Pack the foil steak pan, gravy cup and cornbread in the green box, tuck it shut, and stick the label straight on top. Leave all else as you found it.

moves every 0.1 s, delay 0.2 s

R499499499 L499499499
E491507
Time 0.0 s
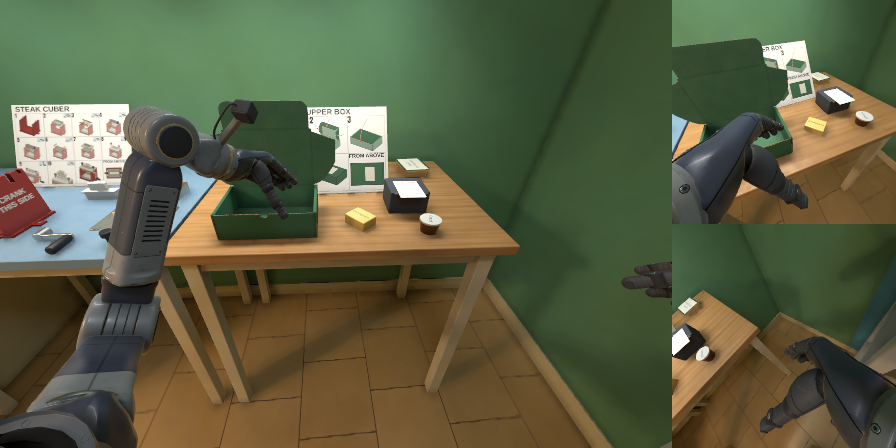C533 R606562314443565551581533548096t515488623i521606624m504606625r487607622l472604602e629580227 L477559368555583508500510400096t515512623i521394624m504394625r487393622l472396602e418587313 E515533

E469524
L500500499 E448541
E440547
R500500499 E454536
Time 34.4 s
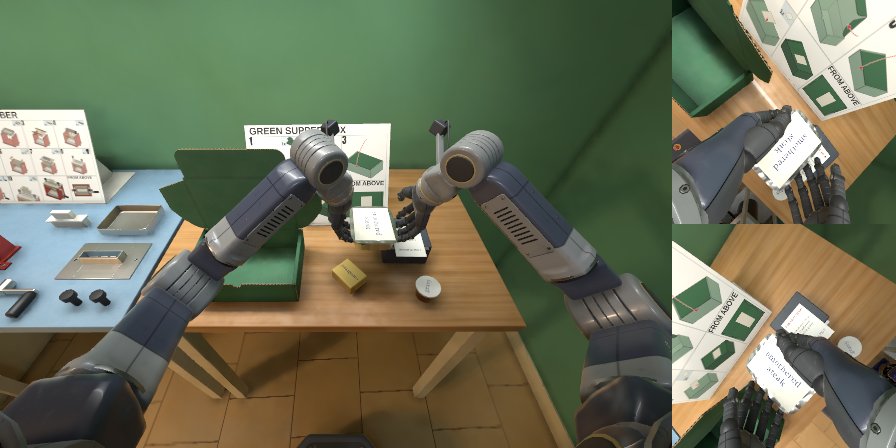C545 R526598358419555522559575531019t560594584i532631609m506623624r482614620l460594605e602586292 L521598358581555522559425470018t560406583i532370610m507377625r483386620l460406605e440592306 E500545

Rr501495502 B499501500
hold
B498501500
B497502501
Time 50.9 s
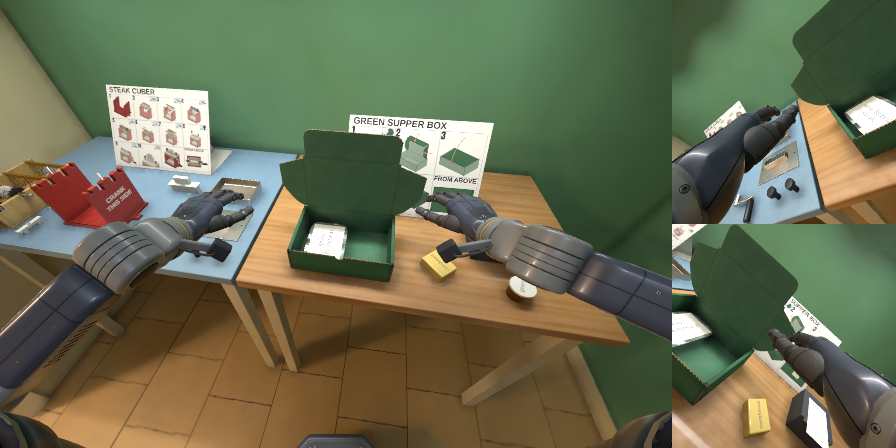C545 R559600345496592538491462592027t569588587i531624613m506634620r479626614l455606598e628560256 L444600344503593537493538408031t569412586i532370609m506361615r479369610l454389596e385595254 E500545

L501500499
hold
L500500499
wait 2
Lt502503502i499501502m500500501
Lt507519512i496506506m499505503r501502501l501501500
Lt497550530i492514510m499514507r503507505l504501502
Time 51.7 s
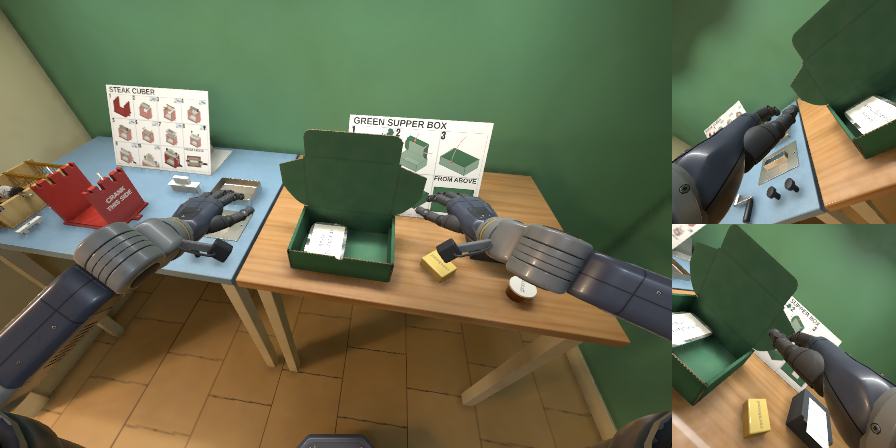C545 R559600345496593538491462592027t569588587i531624613m506634620r479626614l455606598e628560256 L444600344503593537493538408031t569412586i532370609m506361615r479369610l454389596e385595254 E500545

Lt467578536i491517510m499525508r506515509l510503505
Lt447576524i493518509m499525506r507516508l512504505
Lt454548509m499517503r506515506l512505504
Lt476527498m499508501r503510503l509503502
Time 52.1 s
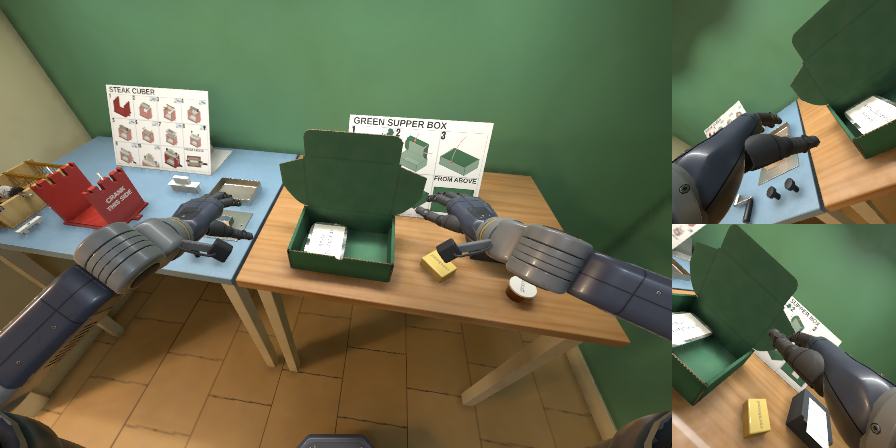C545 R559600345496593538491462592027t569588587i531624613m506634620r479626614l455606598e628560256 L444600344503593537493538408075t556473622i524386620m505381623r483380617l461391599e385595254 E500545

Lt492512497l505502501
Lt493507498
Ll501501501
Ll501500500
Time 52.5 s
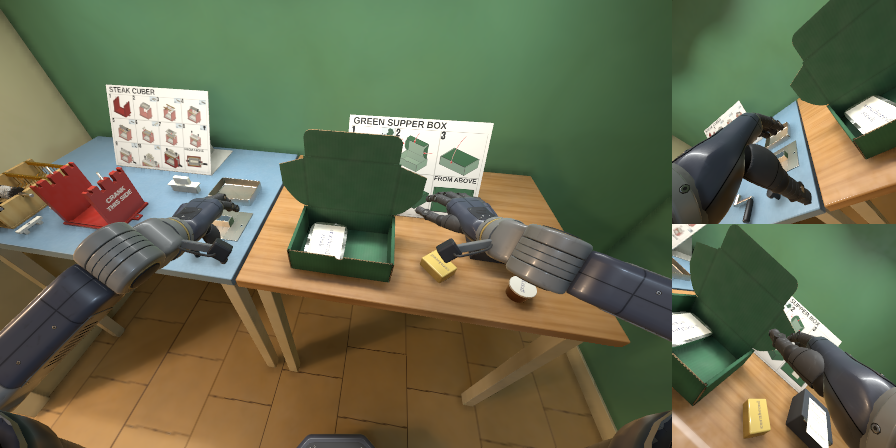C545 R559600345496593538491462592027t569588587i531624613m506634620r479626614l455606598e628560256 L444600344503593537493538408096t520511624i521394624m504393625r487393621l471396602e385595254 E500545

Rt501498501
Rt507483510i497496503m500496501r501499501
Rt499453529i494489508m499488504r503494503l503500501 Ll499498499
Rt471424536i492485509m499483505r506488506l508500503
